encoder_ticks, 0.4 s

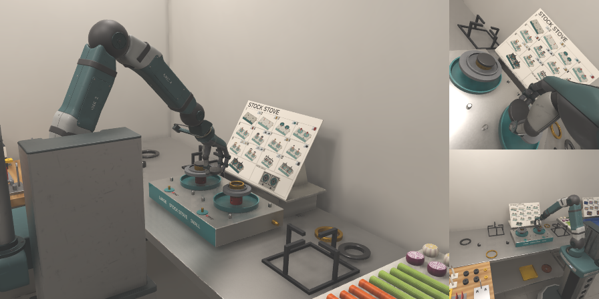R joints 79 19 117 7 0, 180 -518 191, 0 0 -100, 19 -98 0, 46, tips 15 15 124, 24 76 125, 6 76 125. Torso joints 684. Base. Camera -1035 274 695, 79 -54 -29, -56 -83 1
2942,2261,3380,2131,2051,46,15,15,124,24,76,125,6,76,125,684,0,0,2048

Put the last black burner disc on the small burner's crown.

3022,2321,3301,2153,2048,31,16,27,123,24,70,125,6,71,124,684,0,0,2048
